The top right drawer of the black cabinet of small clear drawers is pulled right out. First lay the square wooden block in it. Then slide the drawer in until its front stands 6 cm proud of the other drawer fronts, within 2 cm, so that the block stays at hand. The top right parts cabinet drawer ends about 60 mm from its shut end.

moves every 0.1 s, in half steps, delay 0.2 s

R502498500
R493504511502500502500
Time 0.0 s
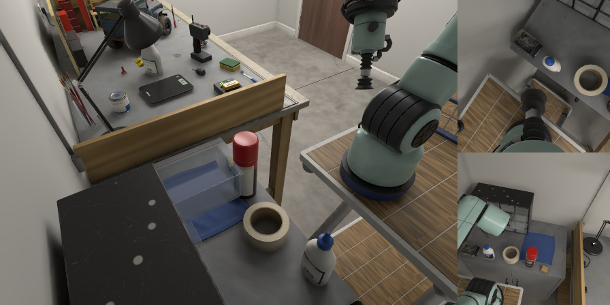C543 R546555341495582443403510522040e636507401

R480512530507502505500
R466524548515504508500
R454532563523504513500
R450536569530506516500
R452538567532506516500
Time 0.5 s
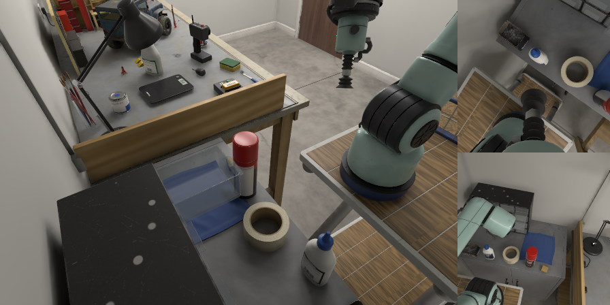C543 R542558347492585448403505524040e635506399

R454540565535506514500e479486471
R454540565537506512500
R454544565537506510500
R452550569535504508500
R450556571532504506500
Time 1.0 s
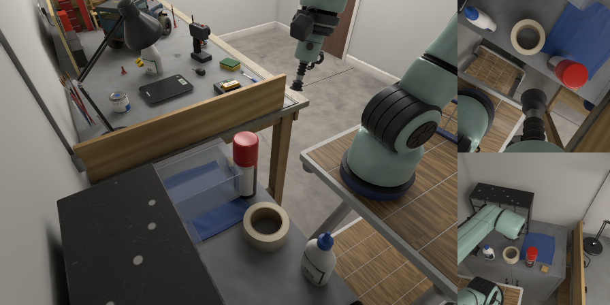C543 R527570367477595479405483527040e629502391

R450560569526504503500
R452566567518502500500
R454570565510502497500
R457574561503500494500
R459578558497500492500
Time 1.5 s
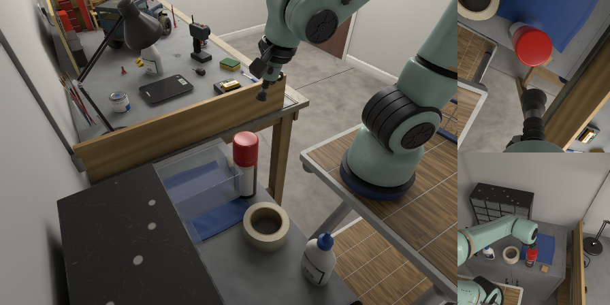C543 R513587386476597502406476525040e611496381

R462582554493500487500
R466586550492500485500
R471590543492500483500
R474592537494500483500
R480596532496500483500
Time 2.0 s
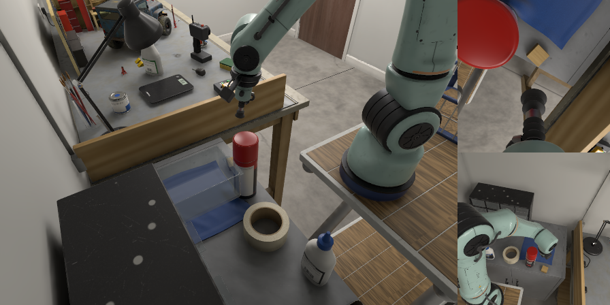C543 R502610401487599497404488525040e574494377

R485598524498498484500
R490590515500498486500
R495578509499500490500
R499562506499500494500
R502546502
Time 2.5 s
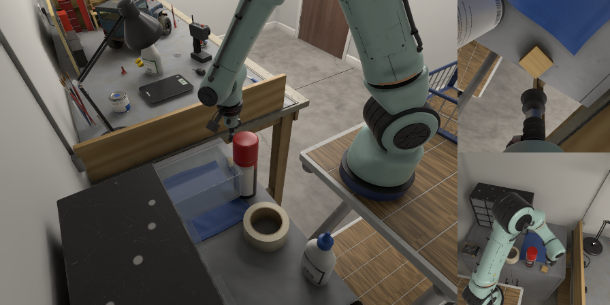C543 R497634407502600495403503525040e538507379

R502526498
hold
hold
hold
hold
hold
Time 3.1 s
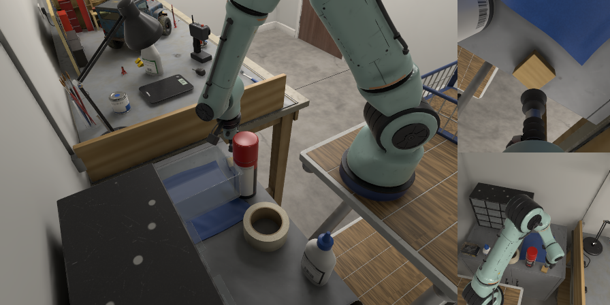C543 R496645408505600494403506525040e528514382

R504496500
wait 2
R502500498500500500460
R504514498
R504532498
R504538498
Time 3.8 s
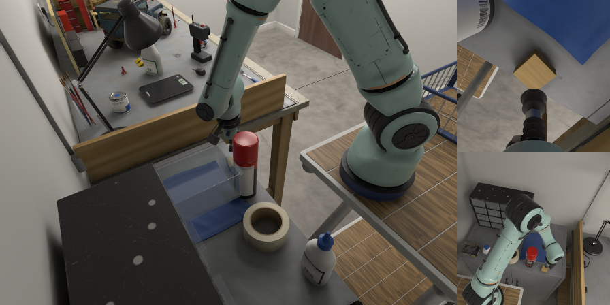C543 R497646408505600494403506524040e528514382

R504534496
R504526498
R504522498
R502516498
R502512498
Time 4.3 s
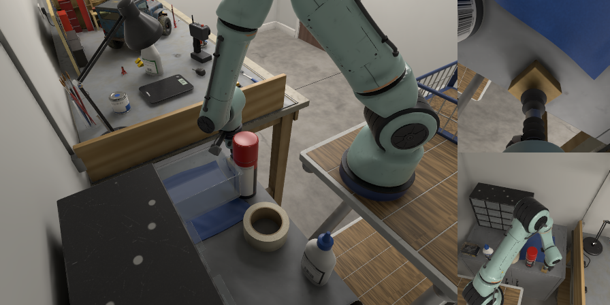C543 R497655408505600494403506524000e521520384

hold
R502502500
hold
hold
R500478502
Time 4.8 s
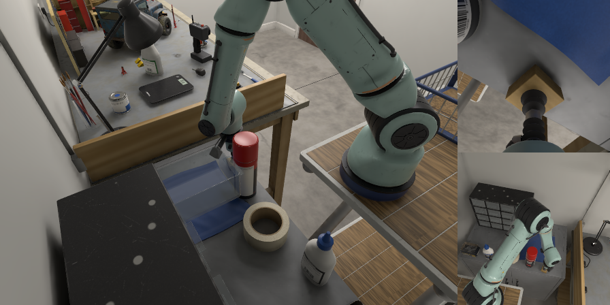C543 R497657407504600494403506524000e519521384

R500452502
R498422502
R496402500
R496392496e583442479
R497392492e588446484
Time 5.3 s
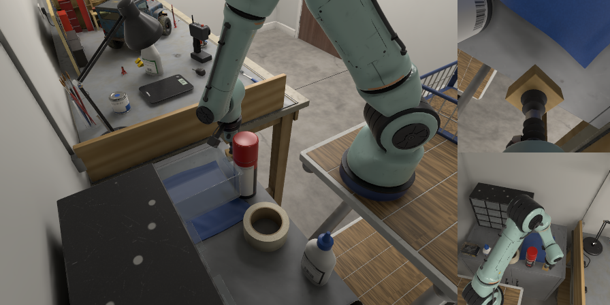C543 R497645408504600494403506524000e526515382

R495392487502496500500
R494392481502494500500
R495394475502492500500
R496396467502492502500
R495402455502492502500
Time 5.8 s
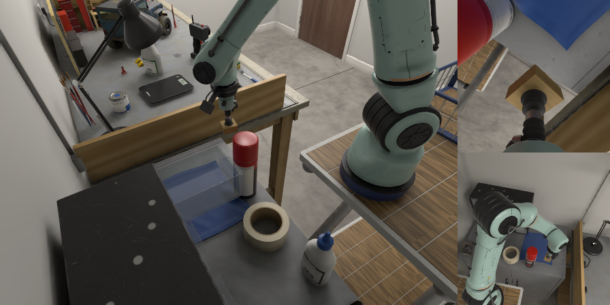C543 R495615404504600495402505522000e550501377

R494406445502490502500
R494416433502490502500
R495424423502490502500
R494438413502490500500
R493450405502490502500
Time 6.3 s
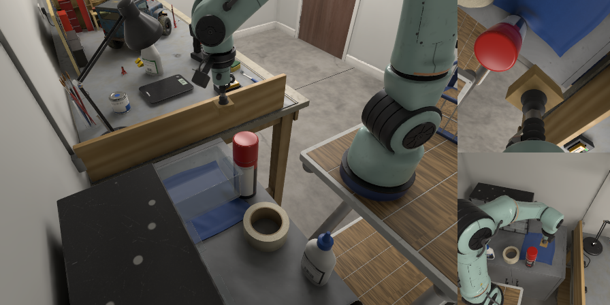C543 R493590389502600498401502513000e571495375

R493458401502492502500
R496464399500492502500
R496472397500492502500
R494480397500494502500
R495494405
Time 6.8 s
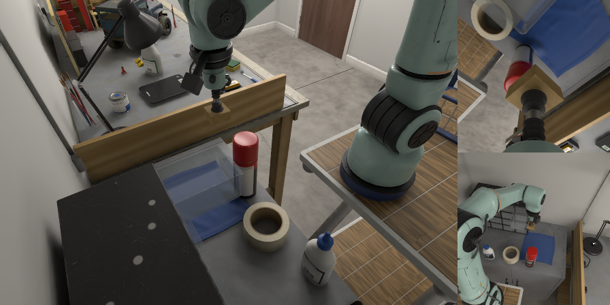C543 R491578365501600500400501505000e578494373

R495506419500498500500
R497518441
R498522464
R500514484
hold
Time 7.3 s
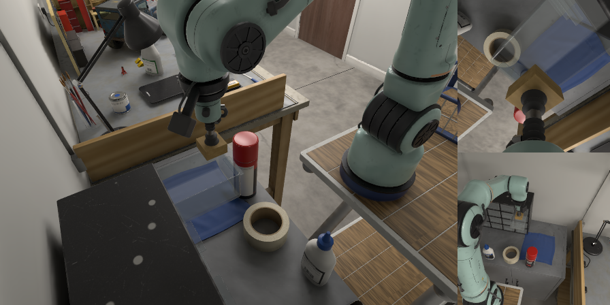C543 R490579341500600500400500502000e574495368

hold
R502498500
R502502500
R502522500
R504542500498500500500
R504550500
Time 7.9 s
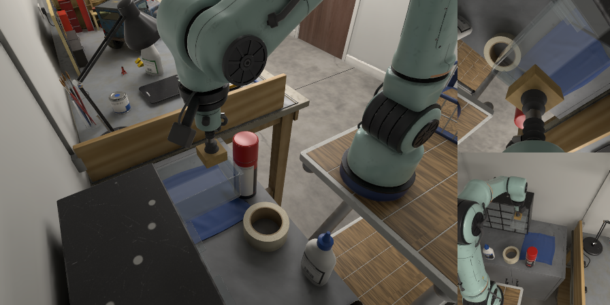C543 R490581339500600500400500502000e572495367

R502548502
R502544502
R502538500
R502532500
R502524500
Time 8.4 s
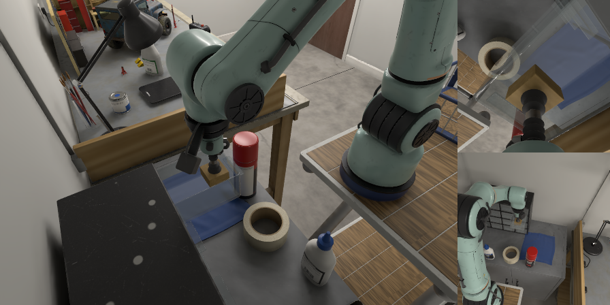C543 R490594340500600499400500502000e567496365

R502518500
R502512500500498500530
hold
hold
hold
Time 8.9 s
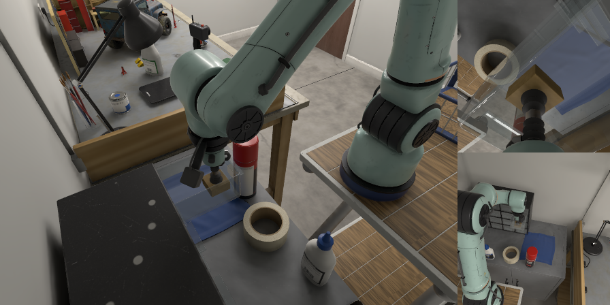C543 R490600339500600499400500501000e564497363

hold
hold
R504474500
R506448503
R511426507497500506500
R521418512494500513500
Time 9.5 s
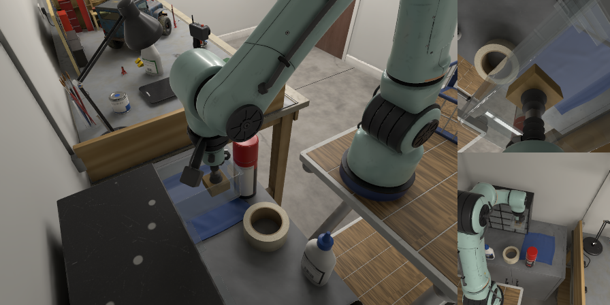C543 R490598339500600499400500501040e565497363

R542430523492500521500
R559454531489502527500
R559496533486500531500
R549534528486500531500
R528554515489500525500
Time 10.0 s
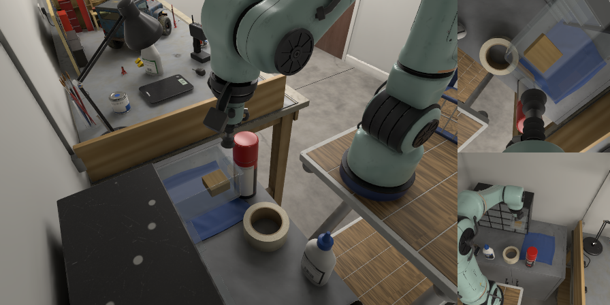C543 R498580344485599493401485502040e587493375

R508558503492500521500
R496550496494500515500
R494536495497500510500
R496518498497500506500
hold
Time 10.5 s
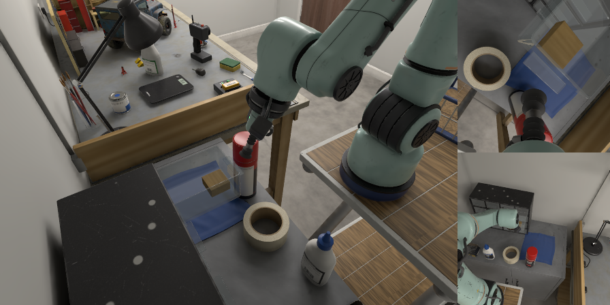C543 R504593347464592484407464504040e595494379

hold
R493498495500500502500
R481500490498500504500
R474500485498500504500
R470498482497500506500
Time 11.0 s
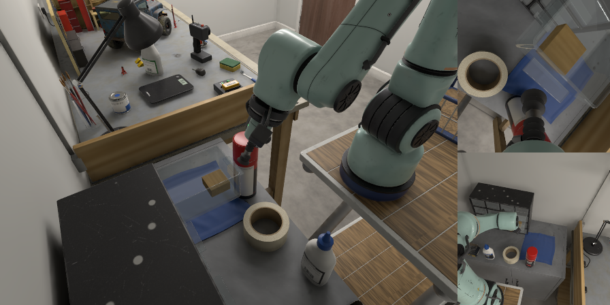C543 R502596347461591483408461505040e593493378

R468498482497500508500
R468498482495500507500
R468498482495500507500
R470498482497500506500
R476498485497500506500
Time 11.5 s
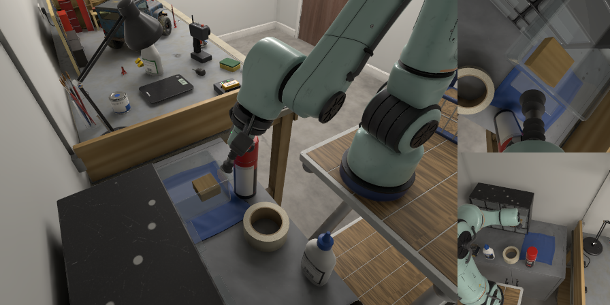C543 R494596342457588480410457506040e586493374

R479498488
R485498490498500504500
R489498493
hold
hold
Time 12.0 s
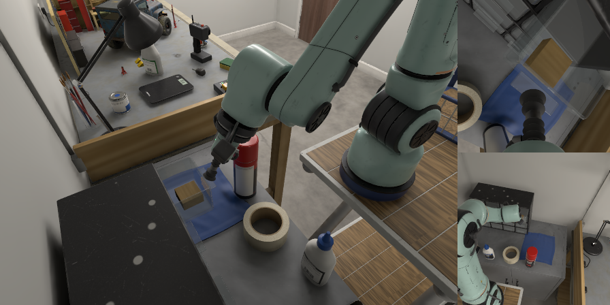C543 R487596338453585478412453507040e580494371

hold
R517492510
R536484520
R549476526502500498500
R555470530502500496500
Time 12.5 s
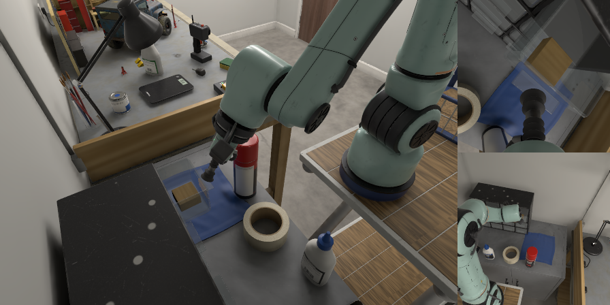C543 R487595338453585478412453507040e581494372

R551464528
R546466523502500498500
R536472518
R525476513500500498500
R513486508
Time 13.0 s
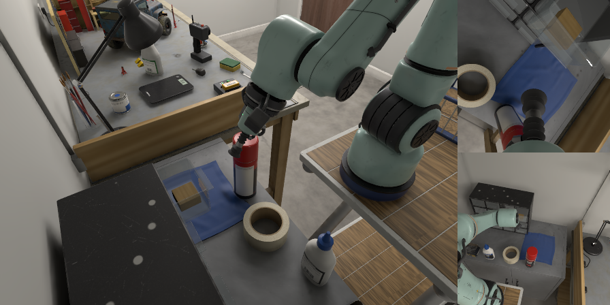C543 R500588345454586479411454506040e598494380

R506494503
hold
hold
hold
hold
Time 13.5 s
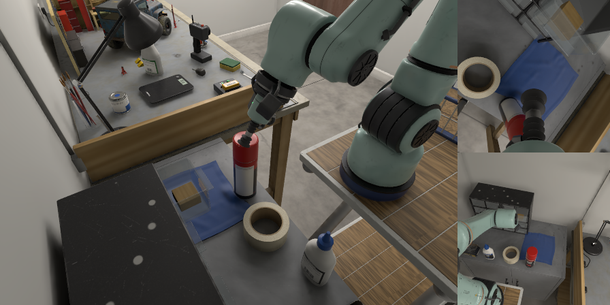C543 R503584347455587479411455506040e603494383

hold
hold
hold
hold
hold
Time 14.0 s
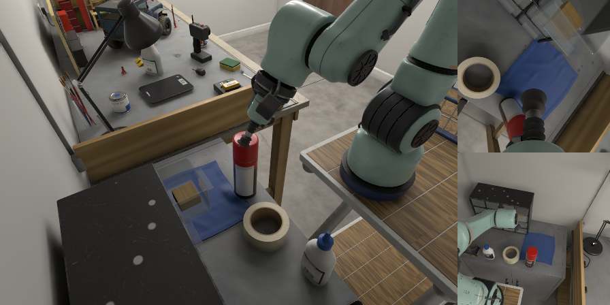C543 R503585347455587479411455506040e603494383

done
